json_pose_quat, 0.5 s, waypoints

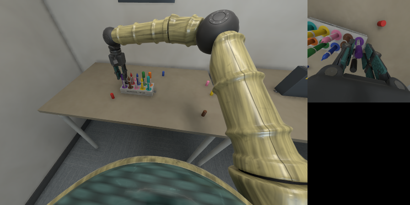R 710 316 136, 0 0 -100, 1 100 0, 30. Base. Camera 130 12 518, 68 10 -72, 14 -99 0
{"arm": {"position": [0.710, 0.316, 0.136], "rotation": [0.002, 0.003, 1.000, -0.002], "gripper": 0.030}, "base": [0.000, 0.000, 0.000]}

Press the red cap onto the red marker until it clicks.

{"arm": {"position": [0.690, 0.330, 0.187], "rotation": [0.003, -0.043, 0.999, -0.001], "gripper": 0.041}}
